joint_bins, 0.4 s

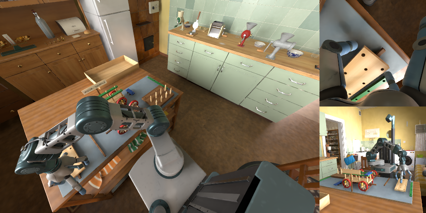R joints 16 -89 43 80 0 54 -22, 354 414 816, 1 5 -100, -10 99 5, 102, tips 0 -61 157, 124 0 138, 0 61 157, -124 0 138. Torso joints 524. Base. Camera -2 115 1490, 47 -40 -79, -65 -76 0

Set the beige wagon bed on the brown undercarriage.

121 151 141 102 127 144 111 163 128 128 128 128 128 128 128 128 128 128 128 128 126 128 128 128
